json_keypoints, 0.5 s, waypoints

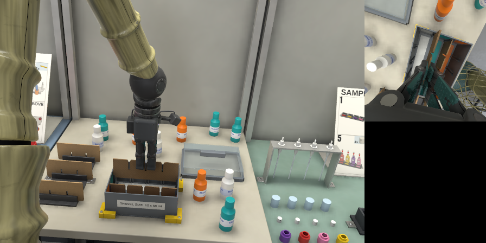R 531 -521 107, -1 0 -100, -93 37 1, 2. Camera -192 -316 639, 81 -34 -47, -35 -93 7
{"arm": {"points": [532.0, -521.8, 227.5, 541.5, -525.6, 107.4, 520.9, -517.3, 107.6]}}

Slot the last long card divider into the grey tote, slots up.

{"arm": {"points": [532.2, -521.4, 179.5, 540.9, -524.8, 59.4, 522.3, -517.4, 59.5]}}
